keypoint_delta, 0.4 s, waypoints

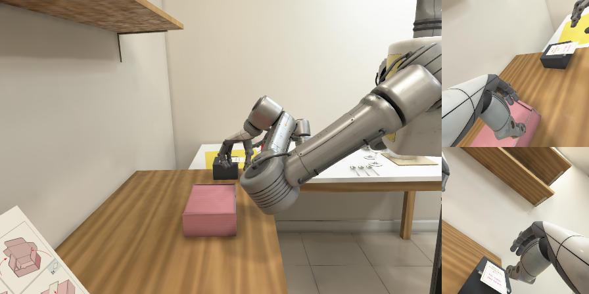R 114 331 1359, -76 64 5, -64 -76 4, 30, tips 15 27 134, 25 73 135, 6 73 135, -11 73 131. L 43 336 1042, -4 100 3, 84 5 -55, 49, tips 13 -18 134, 25 -84 135, 6 -84 135, -12 -84 132. Base. Camera 489, -1 25 97, 100 5 0

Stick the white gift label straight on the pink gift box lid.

R497512501497497500502504500t500502500i500500500m500500500r500500500 L500500500497500503504500498t500500500i500500500m500500500r500501500 B500500500
